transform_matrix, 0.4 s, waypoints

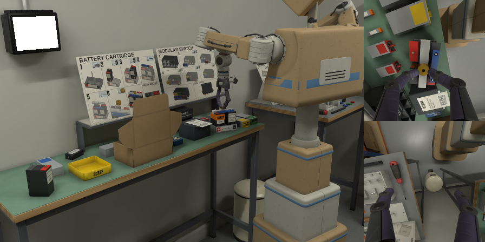R 341 -376 177, 0 0 -100, 0 100 0, 126, tips 0 -74 146, 0 74 147. L 407 167 134, 0 0 -100, -100 5 0, 17, tips 0 15 145, 0 -18 146. Base. Camera -1065 1302 602, 82 -49 -28, -52 -85 -2
right matrix: -1.000 0.000 -0.002 0.341 0.000 1.000 0.001 -0.376 0.002 0.001 -1.000 0.177; gripper: 0.126; thumb: 0.000 -0.074 0.146; index: 0.000 0.074 0.147
left matrix: -0.049 -0.999 -0.001 0.407 -0.999 0.049 0.004 0.167 -0.004 0.001 -1.000 0.134; gripper: 0.017; thumb: 0.000 0.015 0.145; index: 0.000 -0.018 0.146
base: 0.000 0.000 0.000

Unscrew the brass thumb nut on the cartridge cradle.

right matrix: -1.000 0.001 -0.002 0.341 0.001 1.000 0.002 -0.377 0.002 0.002 -1.000 0.177
left matrix: -0.387 -0.922 0.003 0.406 -0.922 0.387 0.000 0.164 -0.001 -0.003 -1.000 0.135; gripper: 0.028; thumb: 0.000 0.023 0.145; index: 0.000 -0.024 0.147
